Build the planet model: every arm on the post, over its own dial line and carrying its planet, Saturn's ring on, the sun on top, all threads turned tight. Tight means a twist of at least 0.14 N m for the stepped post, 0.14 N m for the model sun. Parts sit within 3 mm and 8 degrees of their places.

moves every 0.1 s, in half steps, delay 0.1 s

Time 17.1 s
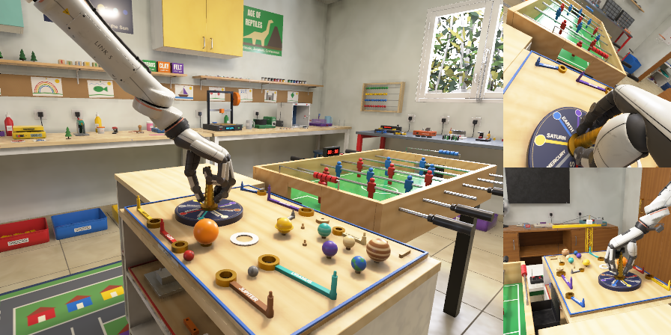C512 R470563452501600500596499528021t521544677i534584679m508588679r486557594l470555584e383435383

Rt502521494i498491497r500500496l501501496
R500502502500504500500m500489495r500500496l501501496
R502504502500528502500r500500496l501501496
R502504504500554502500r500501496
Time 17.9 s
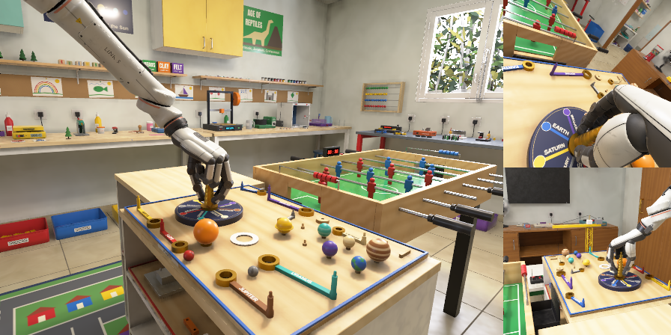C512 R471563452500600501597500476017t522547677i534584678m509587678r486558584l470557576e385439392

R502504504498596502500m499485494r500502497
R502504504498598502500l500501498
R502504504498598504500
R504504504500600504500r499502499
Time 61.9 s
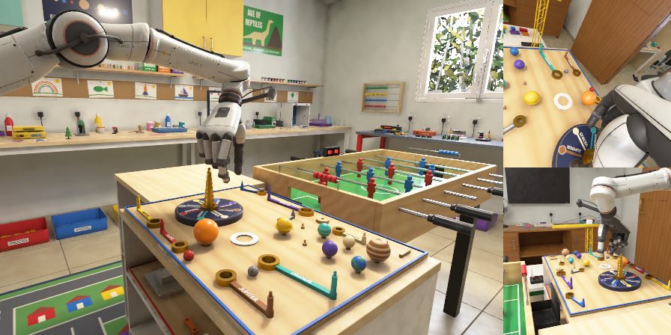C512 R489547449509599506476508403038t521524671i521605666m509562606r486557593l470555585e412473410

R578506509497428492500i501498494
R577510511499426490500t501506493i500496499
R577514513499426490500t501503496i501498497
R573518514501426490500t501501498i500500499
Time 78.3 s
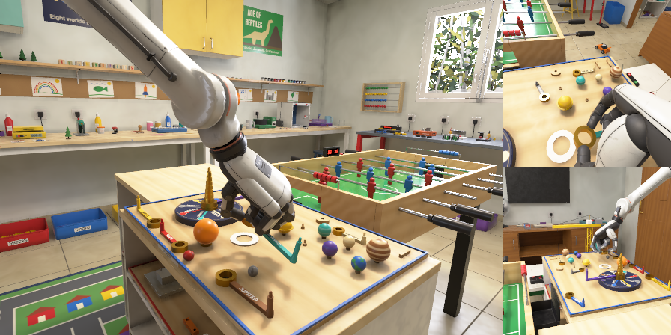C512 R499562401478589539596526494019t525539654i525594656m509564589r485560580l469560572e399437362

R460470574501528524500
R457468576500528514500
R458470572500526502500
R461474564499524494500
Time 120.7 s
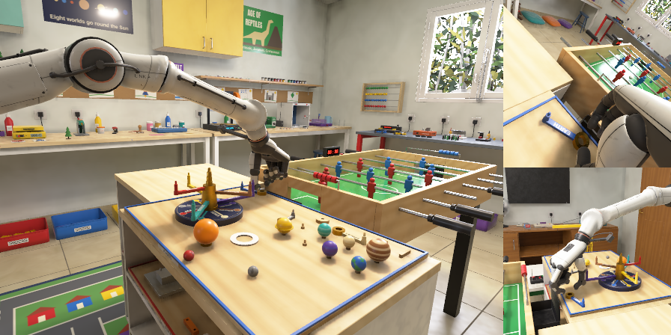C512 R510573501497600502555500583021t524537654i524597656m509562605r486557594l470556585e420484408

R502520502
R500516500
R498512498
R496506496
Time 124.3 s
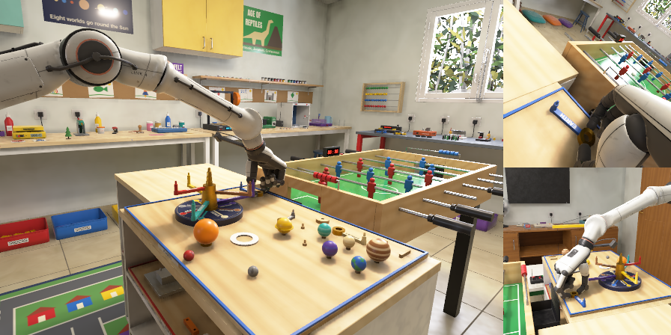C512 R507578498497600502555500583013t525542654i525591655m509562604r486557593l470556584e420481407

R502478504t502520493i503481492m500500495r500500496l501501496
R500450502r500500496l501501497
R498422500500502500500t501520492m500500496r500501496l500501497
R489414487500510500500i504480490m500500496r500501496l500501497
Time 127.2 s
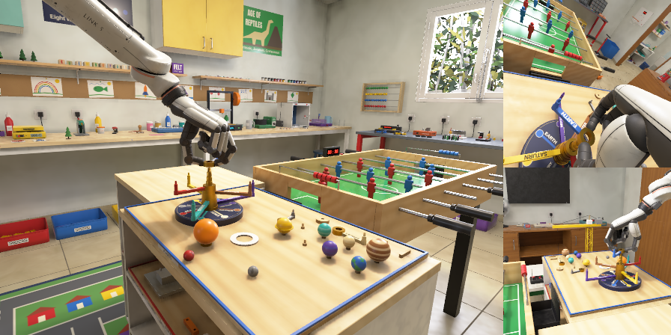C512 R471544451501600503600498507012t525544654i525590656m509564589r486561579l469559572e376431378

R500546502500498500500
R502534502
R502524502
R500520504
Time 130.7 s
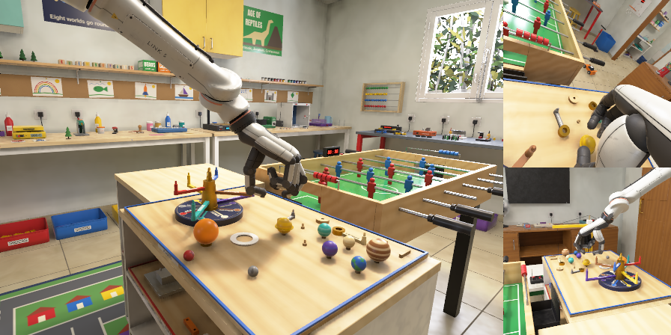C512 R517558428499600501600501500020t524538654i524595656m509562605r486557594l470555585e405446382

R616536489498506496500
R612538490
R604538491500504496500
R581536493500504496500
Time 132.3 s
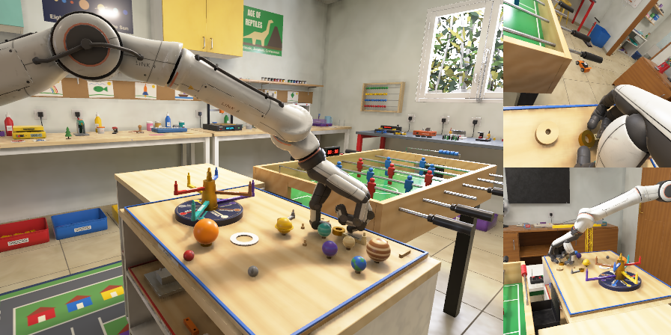C512 R555577424500600500600500494020t524538654i524596656m509562605r486557594l470555585e431479386

Ri500500501
hold
hold
R500506504
hold
hold
R500508502i499500500
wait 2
Rt500503500i500497500
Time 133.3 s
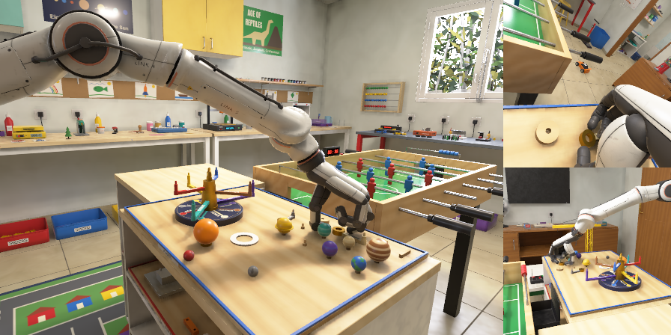C512 R555578424501600500600499494020t524537654i524595656m509562605r486557594l470555585e431479386

Rt500505500i500495500
hold
Ri501495500
Rt500502500i501496500
Rt500497500i500499500
Rt500504498i500494498m500500498r500501498l501500499
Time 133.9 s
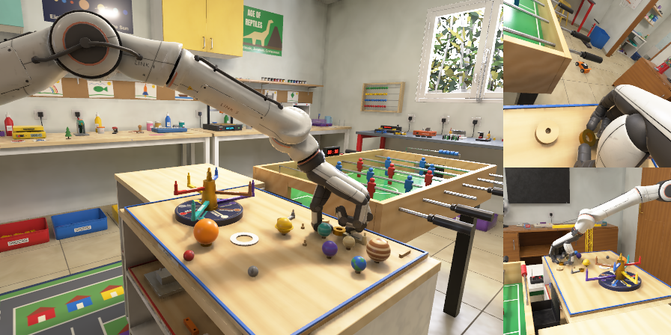C512 R555578424501600500600499494013t524542654i525591656m509562605r486557594l470555585e431479386

Rt501513495i502487494m500500495r500500496l501501496
R500502504t502520492i504481491r500500496
R500488504t502516494i503484493m500500495r500500496l501501496
R500468504t502517494i503482492m500500496r500500496l501501497
R491444505t502518493i503481491m500500496r500500496l501501497
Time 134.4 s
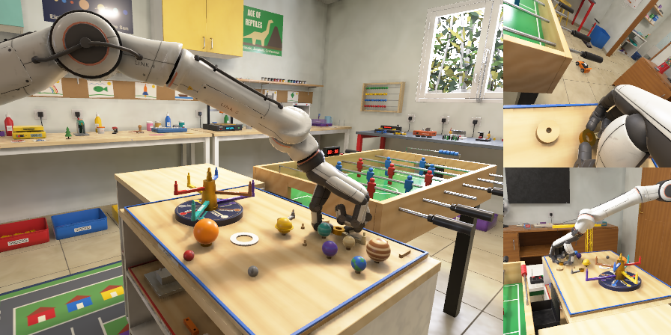C512 R554577424500600500600500494010t525544653i526589656m509562600r486557589l470556580e431479386

R473430511t501519492i503480490m500500496r500501496l500501497
R437432525t502520492i504479490m500500496r500501496l500500497
R404442536t501520492m500500496r499501496l500501497
R385456540i504479489m500501496r499501496l500501497
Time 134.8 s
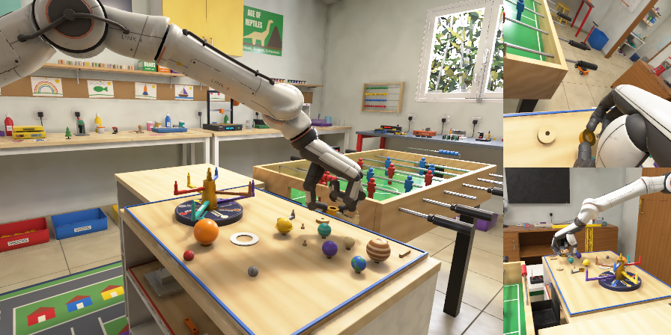C512 R548563426501600500600499494010t525544654i525589656m509562594r486558584l470558576e424467386

R381464541
R381470541m500502498r500502498l500501498
R381470541
R379470541
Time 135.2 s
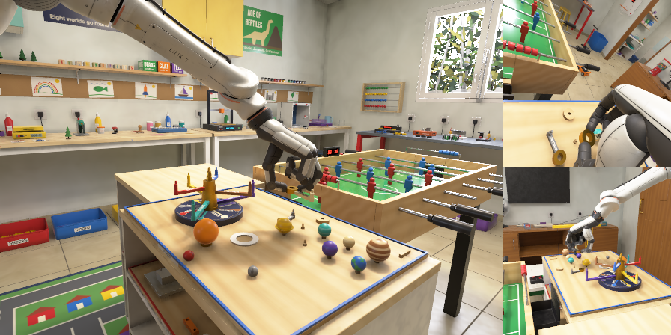C512 R523554435502600501600498494010t525544654i525589657m509563590r486559580l469559573e407449386

R379470541497498506500r499502499
R379470543
R379470543
R383474541
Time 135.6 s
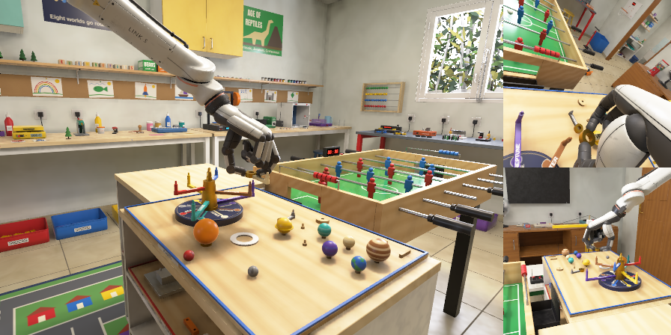C512 R496546443502600500600498495011t525544654i525589657m509564589r486561579l469560572e390438384

R391480536
R418492529
R449504521
R477508512
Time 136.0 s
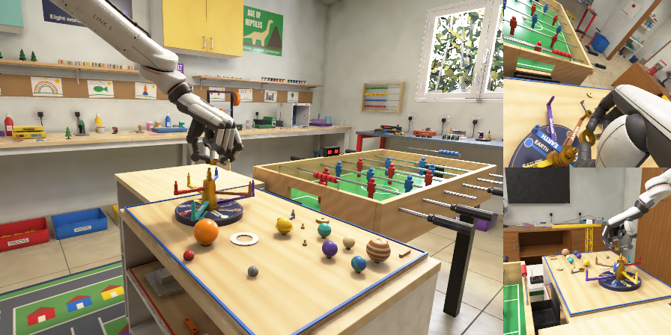C512 R474541450502600500600498495011t525544654i525589657m509564589r485561579l469560572e378432381

hold
hold
hold
R499520506498492498500
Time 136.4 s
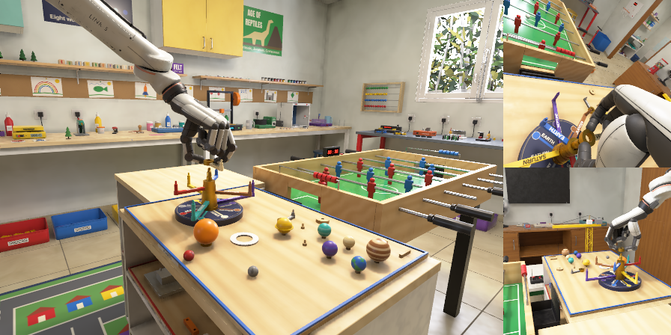C512 R471542451500600500600500495011t525544654i525589657m509564589r485561579l469560572e377432381

R499534506494488495500
R500540504494492495500
R500532504
R500528502
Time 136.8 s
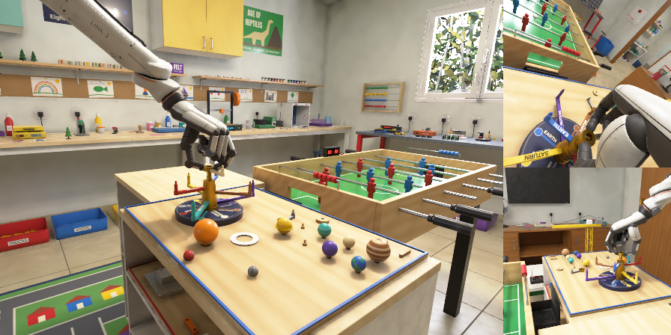C512 R471547452503600497600497501011t525544654i525589657m509564589r485561579l469560572e378433382

R502522502
R502520502
R500520504
R500514504
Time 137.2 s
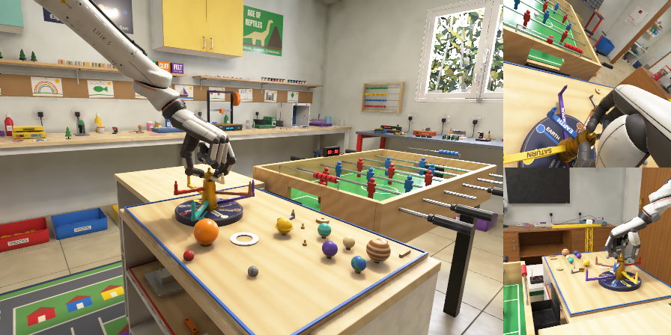C512 R471552451503600497600497501011t525544654i525589657m509564589r485561579l469560572e380434384

hold
hold
Rt500510497i502489495
Rt500499500i500499500
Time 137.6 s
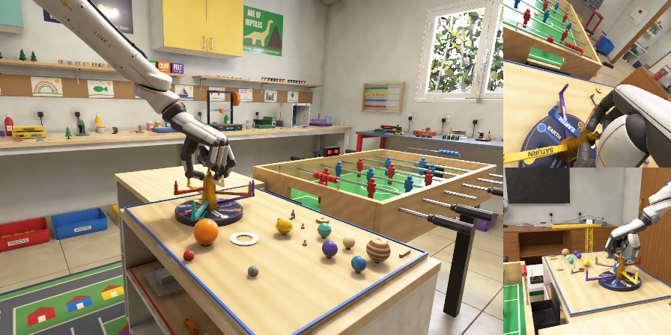C512 R471553452503600497600497501011t525544654i525589657m509564589r485561579l469560572e380434384

Ri500501500
Rt500498500i500502500
Rt500498500i500502500
Rt500497500i500502500
Rt500497500i500503500
Rt500499500
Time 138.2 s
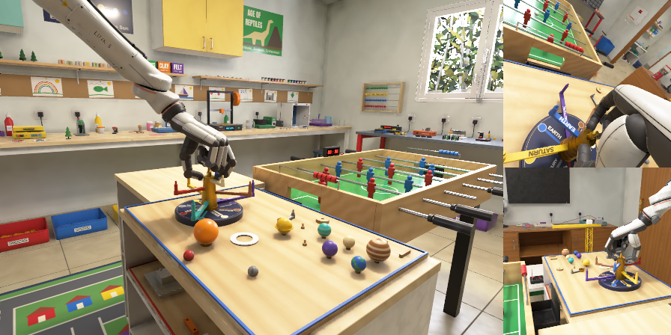C512 R471553452503600497600497501017t525540654i524592657m509564589r485561579l469560572e380434385

Rm500498506r500499502l500499502
Rm500497510r500497509l501497508
R502496502i500500499m500498511r501498506l500498505
R502482502m500500509r501496506l501498507
R502462502r500497505l501499506
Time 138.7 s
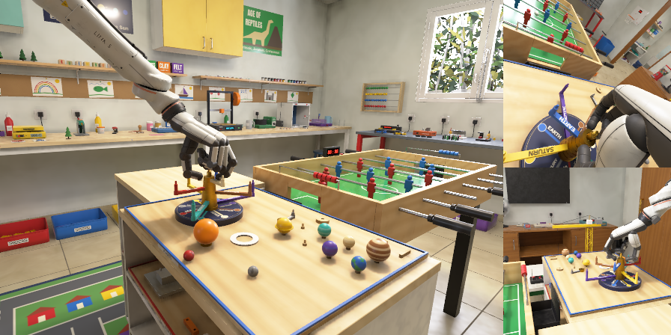C512 R471553452503600497600497501017t525540654i525594657m509561599r486558586l469557578e380434384

R504440502m500501503
R522438498502502504500r500500503
R551460490501506512500m500500501r500501502
R566486485500506516500r500501502
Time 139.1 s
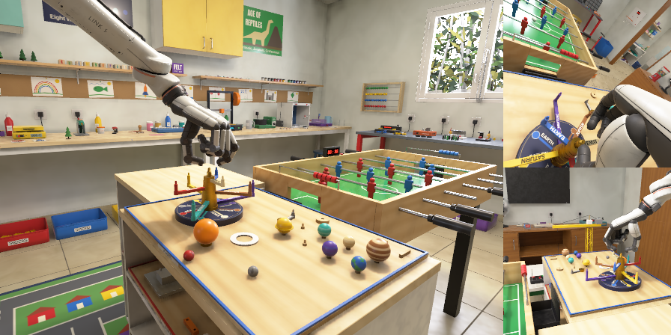C512 R473541451503600498600497500017t525540654i525594656m509562605r486555591l470556584e377432380

R564508485500506514500
R562522485501508510500r500501501
R572532484501510510500
R585538479501510506500
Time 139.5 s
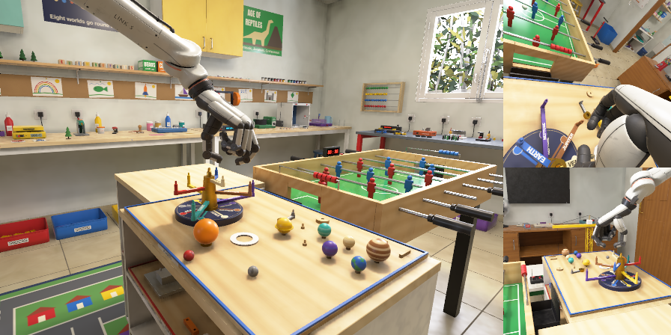C512 R486541447491600498599508495017t525540654i525594656m509562605r486557593l470556584e387436384

R595544474502512498500
R600550471501514492500
R600554473500514484500
R585566479500510482500
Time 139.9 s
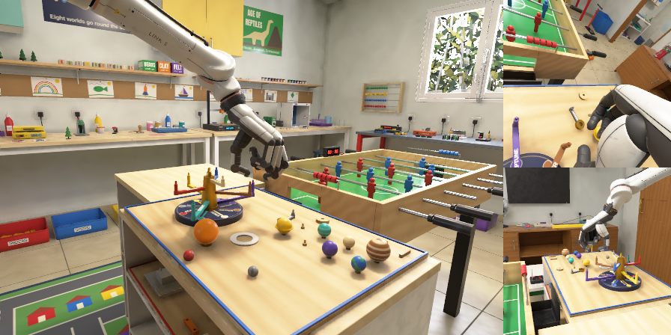C512 R506550441489599500598511486017t525540654i525594656m509562605r486557594l470556584e401445388

R562582485500508484500
R537584492499506488500
R516572500
R502544502
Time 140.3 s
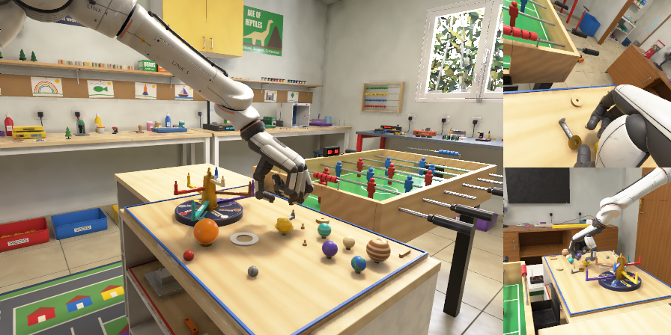C512 R520566437497600500598503480017t525540654i525594656m509562605r486557594l470556584e411455391

R498520504
hold
hold
hold
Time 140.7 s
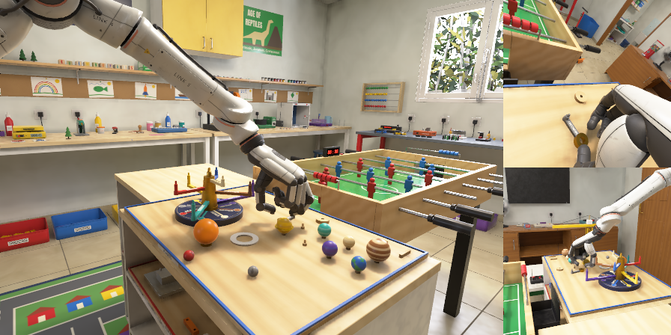C512 R520572437499600500598501479017t525540654i525594656m509562605r486557594l470556584e412457392

R504518502
R504534502
R502536502
R502524502
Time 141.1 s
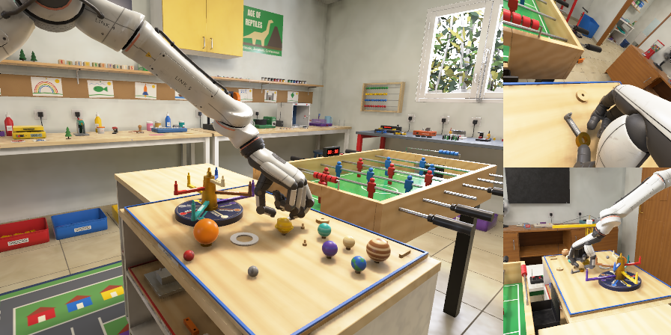C512 R521574437499600500598501480017t525540654i525594656m509562605r486557594l470556584e413458393

R500514502
hold
hold
Rt500505500i500496500
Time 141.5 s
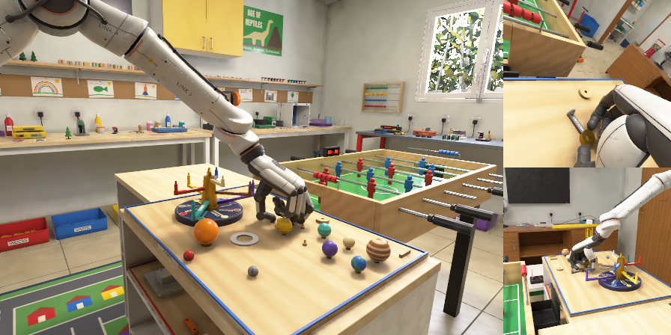C512 R521578437499600500598501479017t525540654i525594656m509562605r486557594l470556584e414459393

hold
Ri500496500
Ri501496500
Rt500501500i501496500
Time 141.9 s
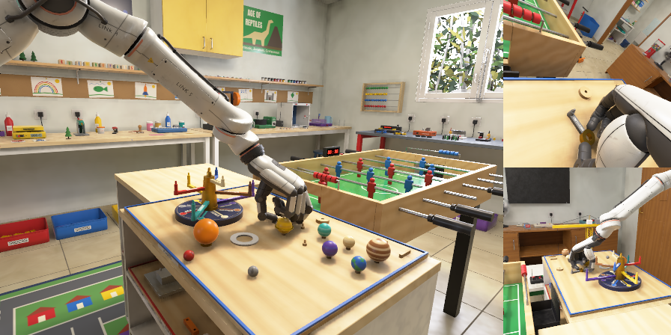C512 R521578437499600500598501479011t525544654i525591656m509562605r486557594l470556584e414459393

Rt500498500i500500501
Rt500505498i500494498m500500498r500500498l500500499
Rt501513494i502487494m500500495r500500496l501500496
Rt502520491i503481490r500500496
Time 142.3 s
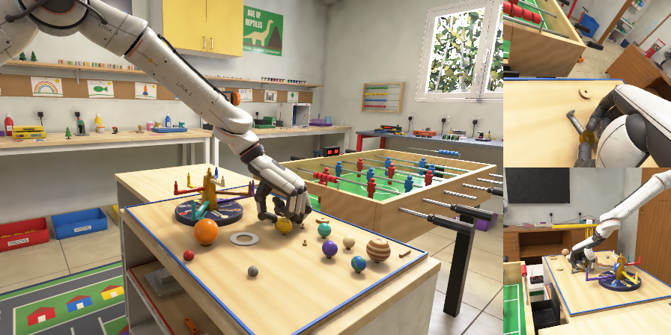C512 R521578437499600500598501479009t525545654i525588656m509562604r486557592l470556584e414459393

Rt502518492i503483491m500500495r500500496l501501496
R502494502t503520492i504481491m500500496r500500496l501501496
R502478502m500500496r500501496
R502450504t502520491m500500496r500501496l500501497
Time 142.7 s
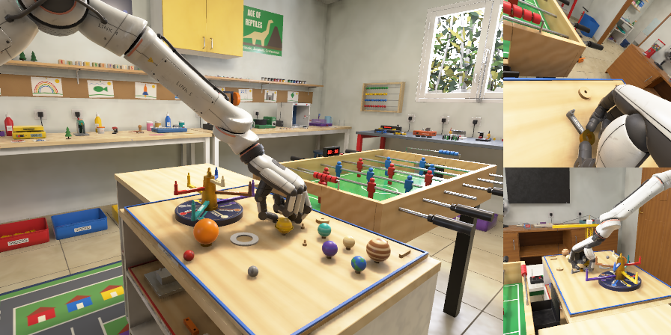C512 R521577437499600500598501479007t525546654i526587656m509562597r486557587l470557578e414459393

R499420506500496500500m500500496r499501496l500501497
R496410514498482500500m500500496r499501496l500501497
R493424527498460500500m500501496l500501497
R490448535500448502500i502480489r500502498l500501498
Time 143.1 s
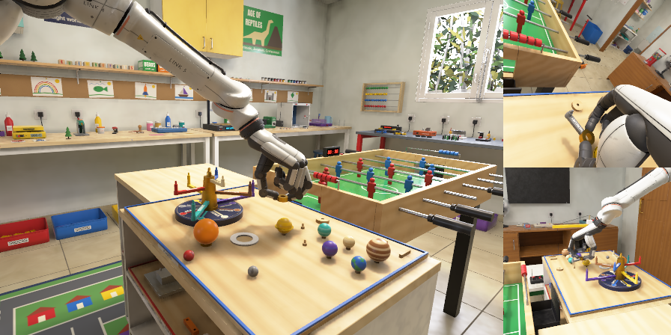C512 R520560438500600500599500489007t524546654i527588656m509562592r486558582l470558574e409453390

R490470533502446502500m500502498r500502498
R491484529502450500500
R491488527502456500500t503520491m500501499r499502499
R487490525502462502500
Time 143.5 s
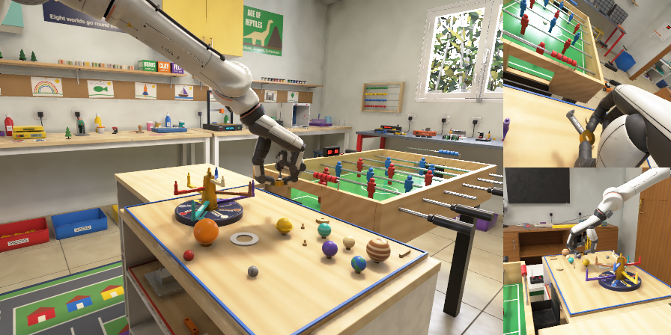C512 R518553445500600499596500528008t525546654i525587656m509564589r486560580l469559573e406448386

R482494520502462502500
R478494516502462500500
R475492511504464500500
R469492511504464502500
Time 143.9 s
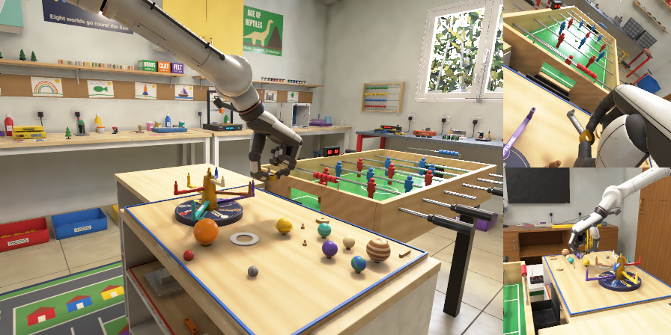C512 R514550449501600499584500554008t525546654i525587656m509564589r485561580l469559573e405447384

R465492510502460502500
R461492510502458502500
R453490507502454502500
R445490506502450502500
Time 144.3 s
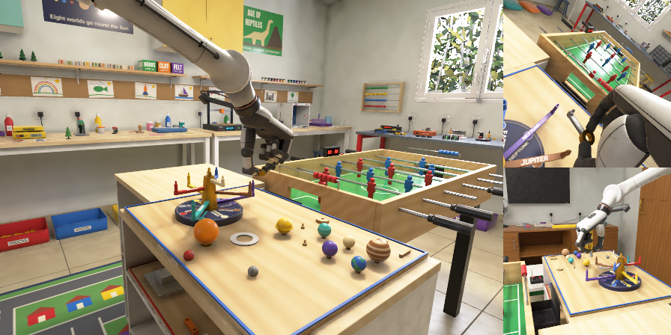C512 R505548450501600499564500577008t525546654i525587656m509564589r485561580l469559573e403444381

R437486507502444504500
R427486506500436504500
R419486505500430504500
R417484505500428504500
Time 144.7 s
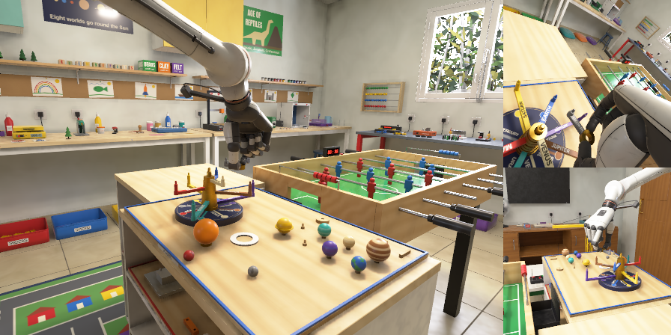C512 R490544451502600499524501597008t525546654i525587656m509564589r485561580l469559573e401442378

R419488505499428506500
R433496505499440506500
R453508505499460506500
R473510503499478506500
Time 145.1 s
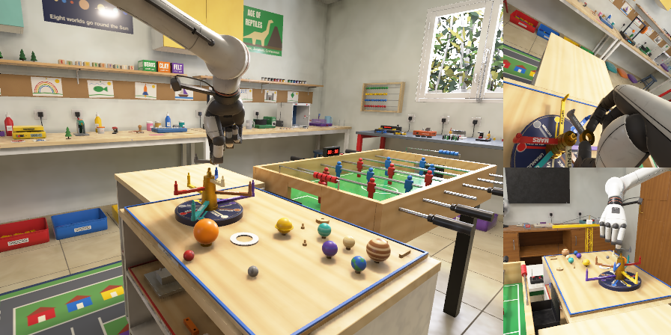C512 R475541452503600500477501597008t525546654i525587656m509564589r485561580l469559573e400441378

R490508503497490506500
hold
hold
hold
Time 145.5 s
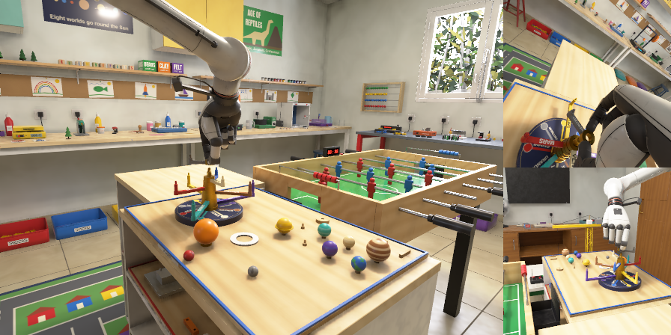C512 R472542452501600499470501595008t525546654i525587656m509564589r485561580l469559573e401442380

R500504502500500502500
R500506504
R498518504498500502500
R496532504498500504500
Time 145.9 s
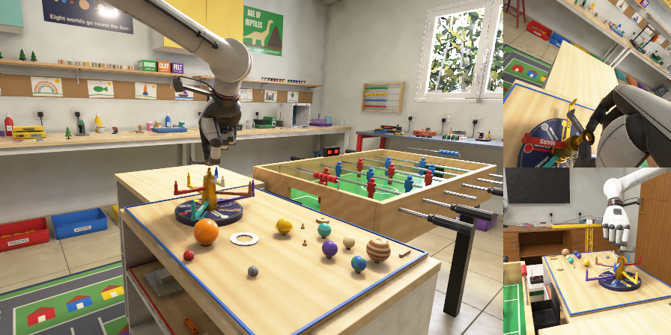C512 R472543452500600499470501595008t525546654i525587656m509564589r485561580l469559573e402443380

R496536504
R500530502
R500522502
R500522502
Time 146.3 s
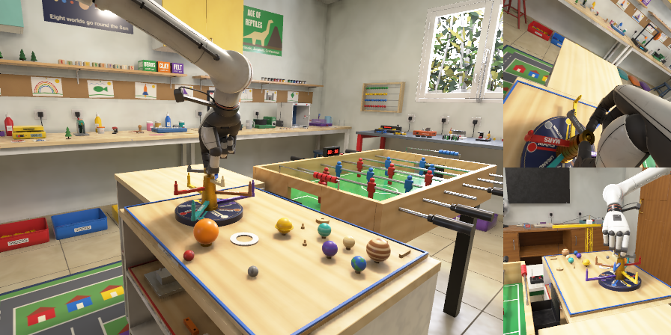C512 R471549452498600498470501595008t525546654i525587656m509564589r485561580l469559573e404444381

R500514504
hold
hold
R500506502t501510496i502490496
Rt501500500i500499500
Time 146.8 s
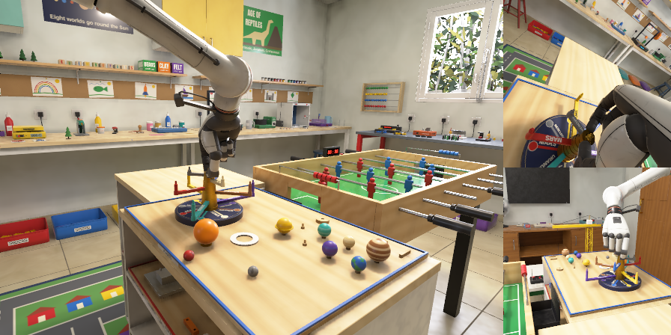C512 R471551452498600498470501595008t525546654i525587656m509564589r485561580l469559573e404445381

Rt500499500i500501500
Rt500498500i500502500
Rt500498500i500502500
Rt500497500i500502500
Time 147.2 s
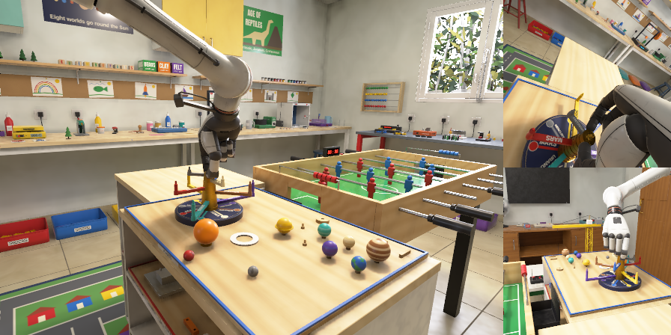C512 R471551452498600498470501595012t525544654i525590656m509564589r485561580l469559573e404445381

Rt499491501i499508500m500498506r500499502l501498503
Ri499508500m500497510r500497509l501496505
Rt499495500m500497511r500499507l501498507
Rm500500509r500499504l500499504
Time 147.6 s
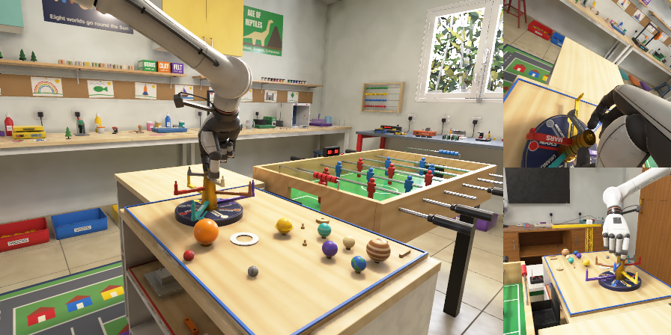C512 R471551452498600498470501595022t524535655i524597656m509561597r486558586l469556577e404445381

Rm500501506r500500503l500500502
Rr500500503l500500502
R502494502m500500502r500500503l501500502
R502480502r500500503l501500502
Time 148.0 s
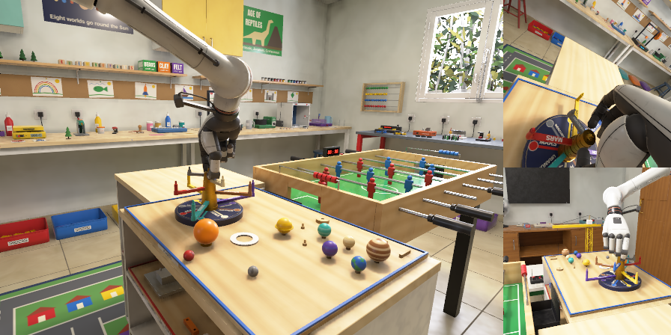C512 R471551452498600498470501595024t524535655i524598657m509562605r486559590l469556581e404445381

R517466490500502500500l501500502
R540458470500510500500r500499502l501500503
R566470449500516500500
R586494433500520500500r500499501
